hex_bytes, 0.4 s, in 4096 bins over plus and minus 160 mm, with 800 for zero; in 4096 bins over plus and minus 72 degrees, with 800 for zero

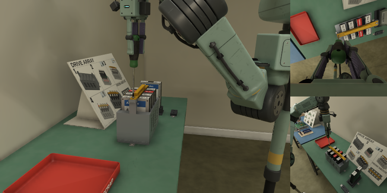R -34 53 765, -1 100 2, 49 -1 87, 31. Base. Camera 385, 0 27 96, 100 -1 0

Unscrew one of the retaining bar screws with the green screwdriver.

80D8197FF801802252FDB800800800
